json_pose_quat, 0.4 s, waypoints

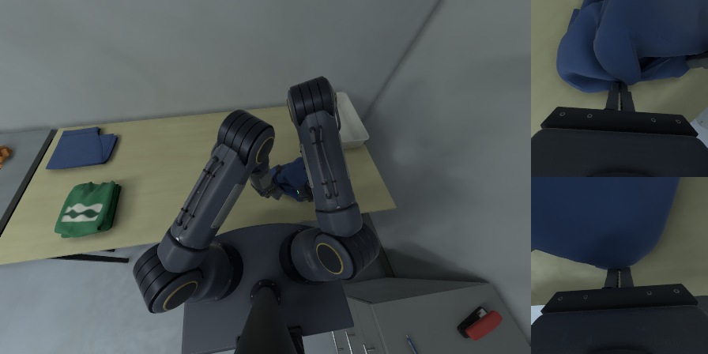R 317 -242 21, 6 0 -100, 0 -100 0, 4. L 375 -107 22, 26 -30 -92, -76 -65 0, 4. Base. Head -8 62. Camera 37 -10 813, 47 -6 -88, -14 -99 0
{"right": {"position": [0.317, -0.242, 0.021], "rotation": [0.001, -1.000, 0.001, -0.029], "gripper": 0.004}, "left": {"position": [0.375, -0.107, 0.022], "rotation": [0.085, 0.889, -0.410, 0.186], "gripper": 0.004}, "base": [0.000, 0.000, 0.000], "head": [-0.139, 1.080]}

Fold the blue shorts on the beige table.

{"right": {"position": [0.327, -0.239, 0.078], "rotation": [0.002, -1.000, 0.001, -0.024], "gripper": 0.003}, "left": {"position": [0.375, -0.094, 0.079], "rotation": [0.065, 0.902, -0.394, 0.165], "gripper": 0.003}}
